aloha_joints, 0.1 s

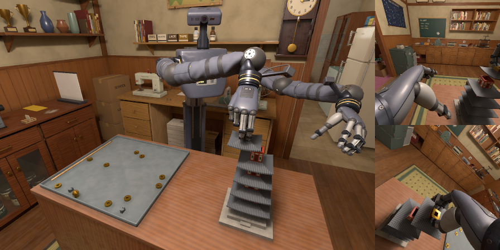R joints 92 6 -73 50 43 -95 74, 726 -98 322, 0 -1 -100, 80 -60 0, 21, tips 14 29 124, 23 64 125, 6 64 125, -10 42 56, -22 42 51. L joints 73 17 -33 32 91 -58 -16, 786 145 292, 3 -70 -71, -93 24 -28, 96, tips 15 12 123, 21 -106 124, 4 -106 125, -13 -107 122, -28 -104 102. Torso joints 710. Base. Camera 1151 -387 580, -88 23 -42, 26 97 -1
[1.282, 0.301, -0.580, 0.560, 1.591, -1.017, -0.274, 1.00, 0.015, 0.012, 0.123, 0.021, -0.106, 0.124, 0.004, -0.106, 0.125, -0.013, -0.107, 0.122, -0.028, -0.104, 0.102, 1.599, 0.098, -1.277, 0.869, 0.756, -1.666, 1.286, 0.22, 0.014, 0.029, 0.124, 0.023, 0.064, 0.125, 0.006, 0.064, 0.125, -0.010, 0.042, 0.056, -0.022, 0.042, 0.051, 0.710, 0.000, 0.000, 0.000]

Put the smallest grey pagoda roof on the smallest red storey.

[1.282, 0.302, -0.581, 0.565, 1.590, -1.016, -0.270, 1.00, 0.015, 0.012, 0.123, 0.021, -0.106, 0.124, 0.004, -0.106, 0.125, -0.013, -0.107, 0.122, -0.028, -0.104, 0.102, 1.620, -0.023, -1.276, 0.686, 0.739, -1.608, 1.254, 0.06, 0.016, 0.048, 0.118, 0.023, 0.054, 0.122, 0.005, 0.055, 0.121, -0.011, 0.043, 0.056, -0.021, 0.042, 0.051, 0.710, 0.000, 0.000, 0.000]
